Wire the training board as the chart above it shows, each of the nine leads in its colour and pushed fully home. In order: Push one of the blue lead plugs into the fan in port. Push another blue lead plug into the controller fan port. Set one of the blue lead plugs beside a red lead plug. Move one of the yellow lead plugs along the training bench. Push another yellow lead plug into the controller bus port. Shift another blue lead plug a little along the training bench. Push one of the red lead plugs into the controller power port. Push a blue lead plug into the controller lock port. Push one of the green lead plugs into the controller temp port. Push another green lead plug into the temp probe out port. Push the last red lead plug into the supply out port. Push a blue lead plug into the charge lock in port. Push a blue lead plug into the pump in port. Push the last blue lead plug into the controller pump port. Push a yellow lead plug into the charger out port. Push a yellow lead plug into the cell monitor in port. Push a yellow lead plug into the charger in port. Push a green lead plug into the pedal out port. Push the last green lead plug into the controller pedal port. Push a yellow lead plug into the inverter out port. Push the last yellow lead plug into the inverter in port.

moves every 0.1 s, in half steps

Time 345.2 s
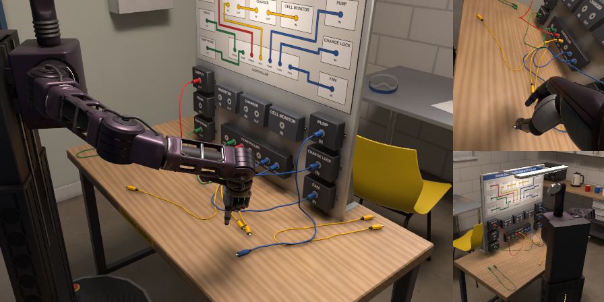C527 R499663480486597482508520598014t513520604i513558605m505536563r491534555l482533550e444597455

R446518527492448496500
R455514523492458496500e488494489
R473506515495474497500e499492496
R490502507
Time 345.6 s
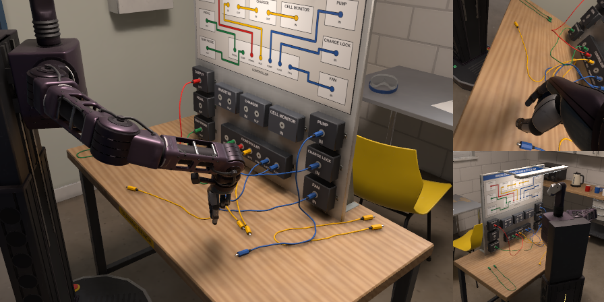C527 R491666483495596474480525595015t513520604i513558605m505536563r491534555l482533550e442596453

hold
hold
hold
hold
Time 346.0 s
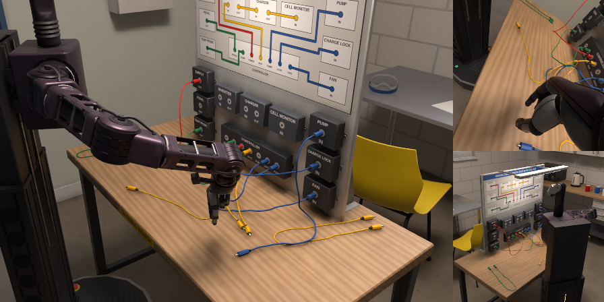C527 R491666484495596474479525595015t513520604i513558605m505536563r491534555l482533550e443596453

B500499501
B500493507
R498498501 B501482517
B503469529
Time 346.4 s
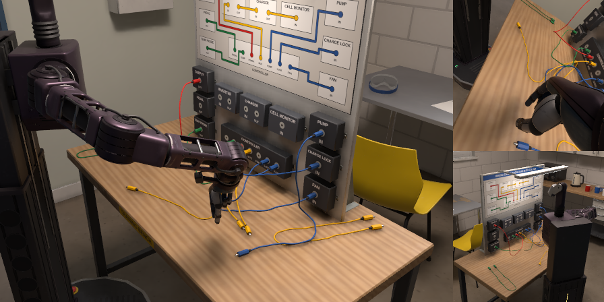C527 R494666484496596473476525594015t513520604i513558605m505536563r491534555l482533550e445596451

B505459539
B506452545
B506449548
B505450548
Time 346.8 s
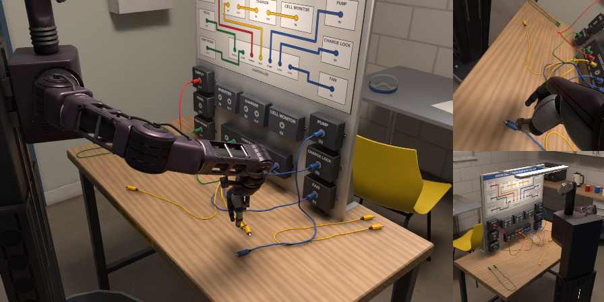C527 R507667480500596474464524590015t513520604i513558605m505536563r491534555l482533550e462596443

B504457542
B504464534
B503475524
B501488512
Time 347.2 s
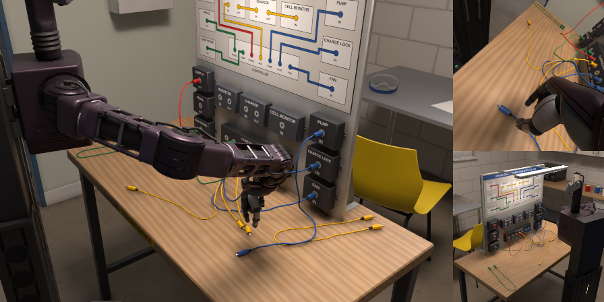C527 R516667480502596474455524586015t513520604i513558605m505536563r491534555l482533550e476596439

hold
hold
hold
hold
